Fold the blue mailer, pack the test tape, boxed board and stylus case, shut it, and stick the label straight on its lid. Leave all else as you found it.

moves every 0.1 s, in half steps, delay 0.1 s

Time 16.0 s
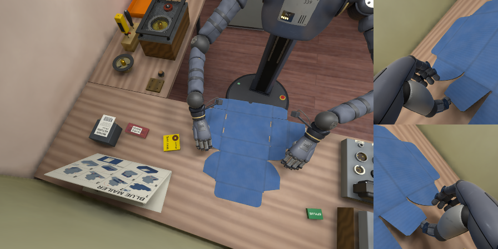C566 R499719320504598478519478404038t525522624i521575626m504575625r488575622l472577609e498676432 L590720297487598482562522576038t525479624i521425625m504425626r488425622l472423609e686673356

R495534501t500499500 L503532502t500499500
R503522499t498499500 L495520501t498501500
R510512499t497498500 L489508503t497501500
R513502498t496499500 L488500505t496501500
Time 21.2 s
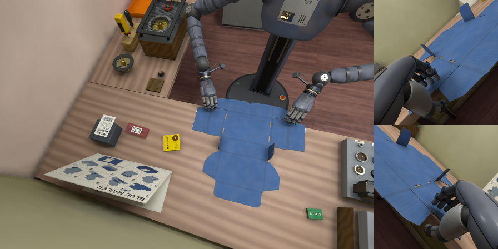C566 R512729377509589455517454413041t515519625i521575626m504575625r488575622l472577609e491680496 L605729353472589465556545569041t515481625i521425625m504425626r488425622l472423609e713683389

R507496495506500501500 L491496499505500496500
R503492495512500503500 L495492497511500493500
R500490496517500503500 L498490496513500489500
R500490496520500502500 L498490496514500487500
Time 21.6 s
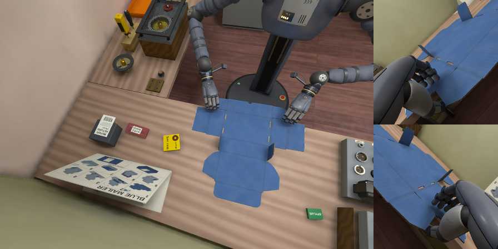C566 R513728376507592460517460410041t515519625i521575626m504575625r488575622l472577609e492682494 L603728353475592469558540571041t515482625i521425625m504425626r488425622l472423609e710684386

R502490497519500504500 L497490498514500487500
R503490495519500504500 L495490497514500487500t500499499
R503488495515500502500t501500499 L494490499513500489500
R506484494512500500500 L494486499511500493500
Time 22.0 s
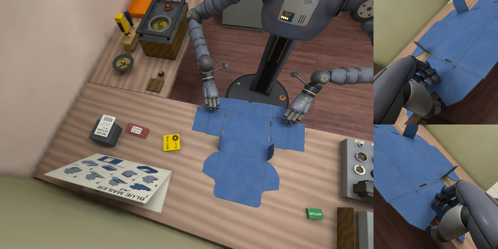C566 R514727376505596472518472406041t515519625i521575626m504575625r488575622l472577609e491683490 L603727353483596478561528574041t515482625i521425625m504425626r488425622l472423609e707683382

R511478497508500498500 L490476501507500500500t501499500
R516470496504498493500 L484468504506502506500
R526462492503496483500t503502500 L473462507511504513500t503498500e492490482
R538460487503494474500t503503500 L461460507517506519500t504497500
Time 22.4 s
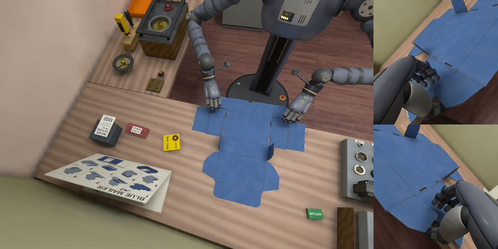C566 R516722375507597478518478404043t513517624i521575626m504575625r488575622l472577609e490682486 L601722353484597484562522575042t512482624i521425625m504425626r488425622l472423609e705683378

R546464485504494472500t503503500 L454466508517506522500t504497500
R551474483505496475500 L447474511517506519500t504498500
R557488482502498485500t502502501 L444488513509504512500
R558502483 L440502516
